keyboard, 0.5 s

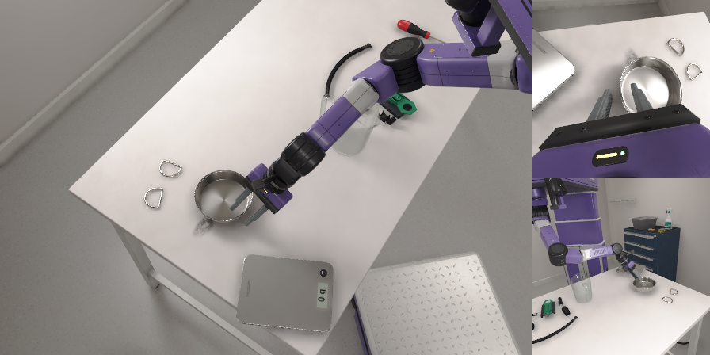R -46 1146 570, -53 84 -13, -69 -33 65, 42. Camera 1187, 1 86 51, 100 -1 0

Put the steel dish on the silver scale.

> a1 f3 x40
